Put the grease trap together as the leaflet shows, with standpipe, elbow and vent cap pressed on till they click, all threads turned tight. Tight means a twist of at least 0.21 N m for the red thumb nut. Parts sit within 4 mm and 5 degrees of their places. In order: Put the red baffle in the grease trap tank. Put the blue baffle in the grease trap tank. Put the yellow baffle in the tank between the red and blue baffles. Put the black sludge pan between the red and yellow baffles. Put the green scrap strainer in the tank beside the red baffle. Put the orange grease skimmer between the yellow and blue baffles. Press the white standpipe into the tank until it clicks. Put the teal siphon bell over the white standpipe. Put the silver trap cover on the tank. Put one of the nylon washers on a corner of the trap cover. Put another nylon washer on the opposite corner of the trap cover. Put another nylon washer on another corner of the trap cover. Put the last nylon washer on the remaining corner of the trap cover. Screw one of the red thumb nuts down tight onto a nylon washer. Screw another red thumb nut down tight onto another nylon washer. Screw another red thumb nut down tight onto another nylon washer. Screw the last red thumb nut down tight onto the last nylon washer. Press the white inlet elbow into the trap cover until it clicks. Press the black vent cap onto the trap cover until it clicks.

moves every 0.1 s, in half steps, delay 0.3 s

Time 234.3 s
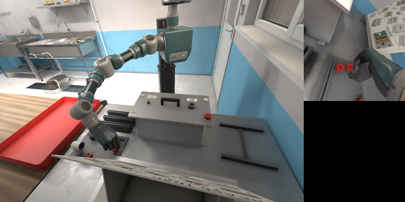C535 R442637354500600500587500451023t515520624i515573626m507544574r490540566l479539559e423575443

R503524503
R501518502t500505500i500494500
R501508504t500506500i500493500
Rt500506500i500494500
Rt500502500
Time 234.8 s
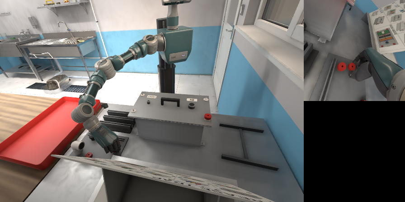C535 R442642354500600500587500451019t515523625i515569626m507544574r490540566l479539559e424576442

Rt501504498i501494498
Rt501509497i502490497m500500497r500501498l500500498
Rt501513496i502488496r500500497
Rm500500497l501500497
Rt501513497i502488496m500500497r500500497
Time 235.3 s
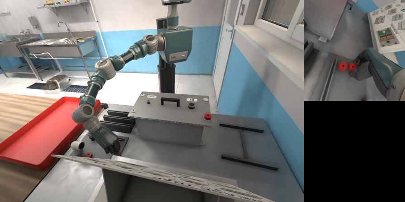C535 R442643354500600500587500451014t515526625i515564626m507544574r490540566l479539559e424577442

R501492502t501507499i501494499m500500497r500500497l501501498
R501480502500496500500m500500497l500500498
R503458503500490500500i500495499m500500497r500500497l500500498
R505436505500482500500t501506499i501493498m500500497r500501498l500500498
R504416507499474502500e509472482
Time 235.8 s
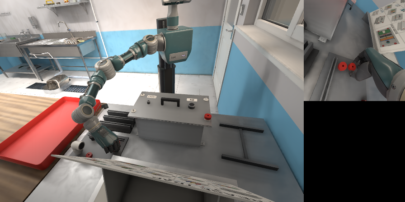C535 R442642354500600500587500452013t515527624i516564626m507544569r490540561l479540555e424577442

R505404512499466502500e514466481
R510402517500462500500
R512406526500462500500t500508498r499501499l500501500
R514414533500462500500t501509498i501492498
R519422545500462500500t501510497i501491497m500500499r500501498l500501499
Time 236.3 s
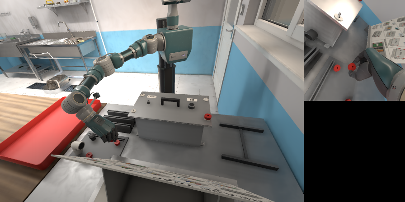C535 R442623355500600499596500472013t515526624i516563626m507544566r490541559l479540553e425571440

R525436559502462501500t501511498i501489497m500501498r500501498l500501498
R531454575502462501500t501512497i502488496
R538470587500464500500t501514497i502487496m500501498
R541480592500464500500r500501499
R539486585500470500500
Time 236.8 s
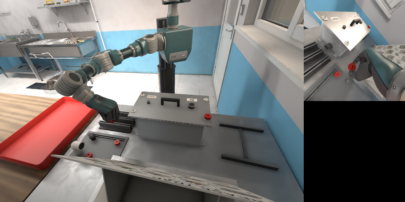C535 R447603366500600499600500506012t515527624i515563625m507545564r490542557l478542552e424565440

R529492566502478499500
R525492551502482499500
R531488546502482501500t501511497i502489497
R541482555500478500500t501507498i501493498
R553474571501472498500t501506499i501495499m500499501r500500501
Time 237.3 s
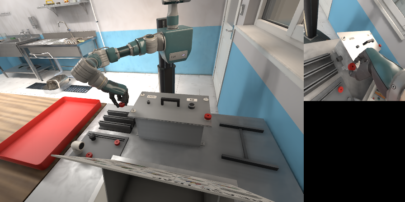C535 R455599385500600499595500531012t515527624i515563625m507545563r490543556l478542551e416564452

R558472582500466500500i501494498m500499502l501499501
R563474586502462501500t500509498i501492498
R557482578502464501500t500510498i501491498m499500500
R547494563501468498500t500511497i501490497r500500499l500501499
R531508544501474498500t501512497i501488497m500501499
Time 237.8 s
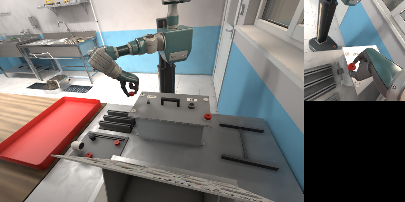C535 R466594402499600499584501554013t515527625i516564625m507544564r490543557l478541552e414562456

R516520523500484500500t502511498i502489497m500501499
R508520508502492501500t501506498i501493498
R503512503t501505499i501494498m500500501r500500501l500499501
Rm500499502
Rt501507499r500499502l501499502
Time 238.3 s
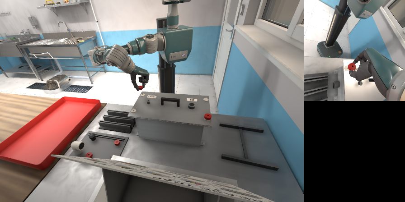C535 R475595413500600499570501572012t515527624i515564626m506545563r490543556l478542551e414562457

hold
R505504504
R512516503
R513524504499500502500
R508522502
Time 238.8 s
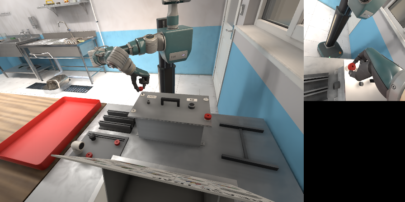C535 R475596414500600500569500572013t515527625i515564625m507544565r490542558l479541553e414563456

R503518503
R501514502
R501512502
Re498494501
hold
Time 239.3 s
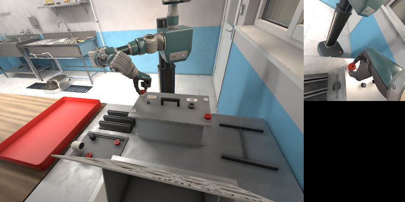C535 R477601414499600500569501572012t515527625i515564625m507544565r490542559l479541553e414563456

R501500502t500508498i501493499m500500501
Rt500509497i501492498m500501500r499501499l500500499
Rt500505499i500496499m500500499r500500499
R501500502t501500500i500500499m500500499r501500500l500500501
R496498499t500499501i500501500r500500501l500500501
R484496491t500498500i500502500m500500501
R482496483501500498500t500497500i500501500
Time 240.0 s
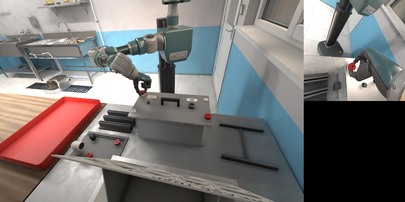C535 R477602414499600500570501572013t515527624i515563625m507545565r490542558l479541552e414563456

R491498471t500497500i501499499
R496500464t500493500i501501499m500499503r500500502l500500501
R487500463498500501500i502499499m500499505r500498503l501498503
R473498476m500500506r500498504
R464498494i502496499m500500506r500499504l501499503
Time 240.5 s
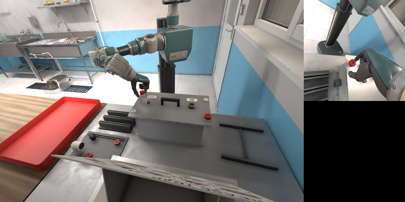C535 R475602409501600501569499572022t515523625i514576626m507544565r490542559l478541553e415563455

R463498515r500500504l500500502
R472498534i503496500r500500502l500500502
R490500543r500500502l500500502
R514500541i501505501
R532500527i500506501
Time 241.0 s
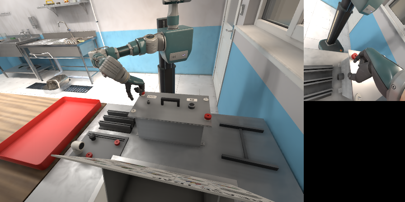C535 R468602406500600500570500571024t515518625i515571624m507543573r490540565l479539558e415563455

R541498509i499505501
R540498490i498507501
R533498470i498507501
R513500460i498501500m500500501
R490500462i498497500
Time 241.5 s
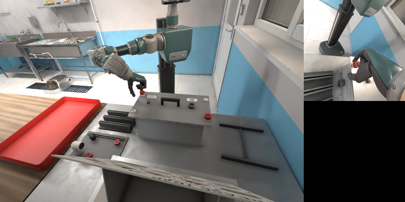C535 R471602413500600500569500572027t515518625i518575626m507544574r490540566l479539559e413562459

R473500478
R464498496i499495499
R465498515i500494499
R472500534i501494499
R489500547i501499500
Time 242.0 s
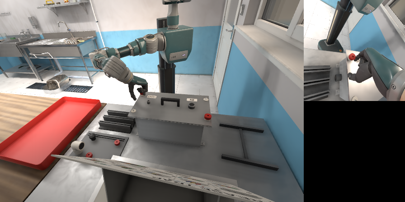C535 R472602404500600500569500572029t515518625i513580626m507543574r490540566l479539559e416564452

R513502543i500504501
R533500530i500506501
R543500510i500508501
R544500489i499510501
R538500469i497513502e516506465
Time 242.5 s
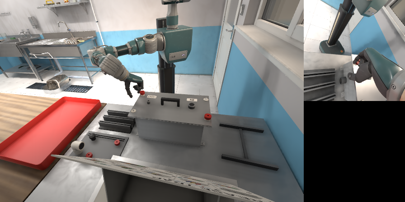C535 R467602412500600500570500572023t515518625i516568624m507543574r490540566l479539559e412562460

R524500457i496508501
R495500459i497499500
R473500478i499496500
R463500498i501495500
R466498518i501495500
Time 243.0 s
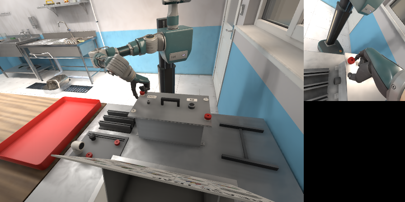C535 R475602407500600500569500572030t515518625i515581626m507544575r490540566l479539559e415563453

R474500534i502495500
R490500545i502500500
R513500543i502504500
R533500530i501506500
R545500510i500508500
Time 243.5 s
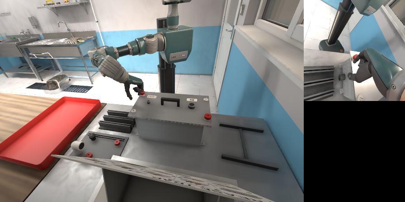C535 R467602408500600500570500571024t515518625i515570625m507543574r490540566l479539559e414563456

R542500489i499509501
R535500470i498509501
R515500461
R491500464i498497500
R473500478i498496499
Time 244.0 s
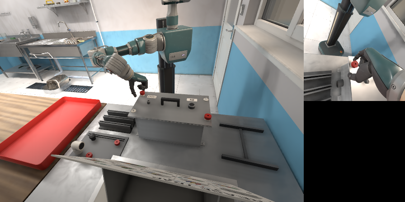C535 R473602411500600500569500572029t515518625i517580626m507544575r490540566l479539559e413563457

R464498496i498493499
R465498515i500492499
R474498534
R491500547i501498500
R515502544i501502501
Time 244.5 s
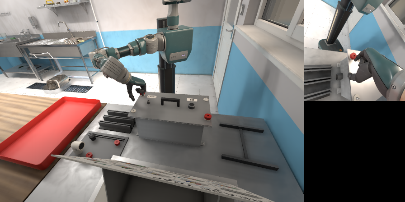C535 R470602404501600500570500571028t515518625i513578625m507544575r490540566l479539559e416564453

R533502530i500505502
R544500512i500508502
R547500503i498510502
R545500504i497514502
R536500506i496511500
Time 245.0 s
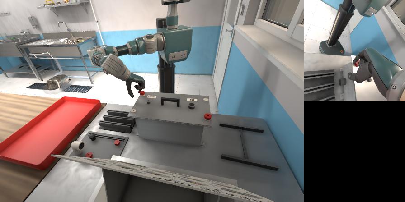C535 R469602413500600500570500572022t515518625i517567624m507543574r490540566l479539559e412562460

Ri499502499
Ri500497499
hold
hold
hold
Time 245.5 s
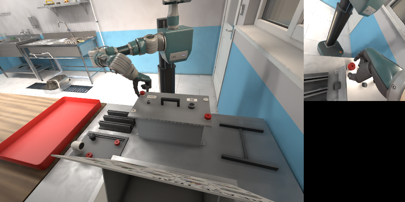C535 R476603413500600500569500572029t515518625i514579626m507544575r490540566l479539559e414563457

Ri500499500
R500500500
R493500494
R492498483
R500498469
R502498461
